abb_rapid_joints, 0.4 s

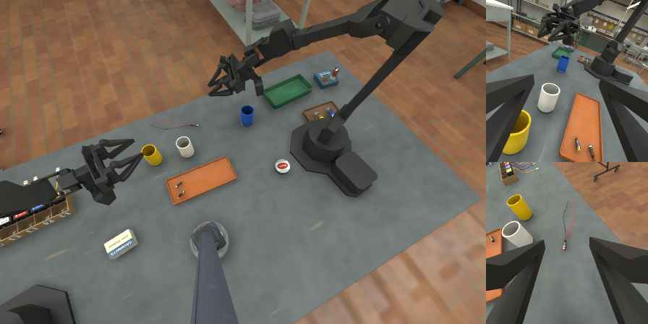R joints 17 -8 134 76 42 83, 370 -239 139, 30 77 -57, 88 -46 -16, 45. L joints 48 8 130 128 52 47, 274 42 168, 6 -99 -13, -96 -9 25, 66. Camera -108 -35 648, 37 -25 -89, -56 -83 0
T_ROB_R: MoveAbsJ [16.7,-7.7,134.1,76.5,42.0,82.8], vmax, fine, tool0;
T_ROB_R: g_MoveTo 45.0;
T_ROB_L: MoveAbsJ [48.2,8.1,129.5,128.3,51.6,47.0], vmax, fine, tool0;
T_ROB_L: g_MoveTo 66.0;

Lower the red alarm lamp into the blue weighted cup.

T_ROB_R: MoveAbsJ [30.7,6.1,117.7,61.6,31.1,102.8], vmax, fine, tool0;
